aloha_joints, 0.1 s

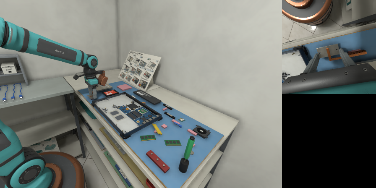R joints -32 -12 125 0 67 21, 438 234 36, 0 0 -100, -19 98 0, 65. Camera 328 -593 431, 46 78 -43, 87 -49 5
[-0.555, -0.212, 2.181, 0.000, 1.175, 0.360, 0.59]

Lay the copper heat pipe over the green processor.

[-0.549, -0.219, 2.162, 0.000, 1.201, 0.354, 0.50]
